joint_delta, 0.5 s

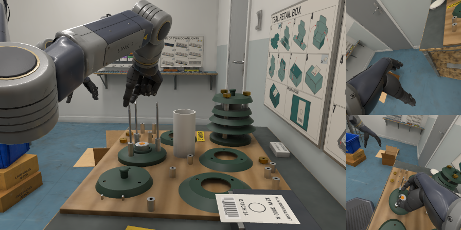R joints 80 60 -79 107 94 -77 -9, 397 -211 190, -25 32 -91, 79 62 0, 16, tips 15 25 124, 15 69 125, 7 43 74, -10 40 66, -21 39 60. L joints 17 9 1 119 11 -92 -14, 435 273 119, 0 0 -100, -100 0 0, 96, tips 15 12 123, 21 -106 124, 4 -106 125, -13 -107 122, -28 -104 102. Torso joints 588. Base. Camera 67 -813 321, 60 76 -25, 79 -62 0

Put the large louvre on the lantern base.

R500500500500500500500553t500463499i500538498m500500500r500500500l499500499 B500500500
